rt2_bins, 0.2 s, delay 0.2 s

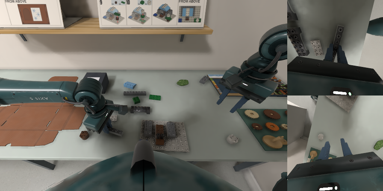R 355 -289 155, 0 0 -100, 78 62 0, 35. L 331 147 34, 0 -1 -100, -95 30 -1, 14. Base. Head 0 46. Camera 110 0 454, 70 0 -72, 0 -100 0

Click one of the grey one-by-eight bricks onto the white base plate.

0 128 128 128 128 128 128 173 137 88 138 128 127 139 254 128 128 128 128 128
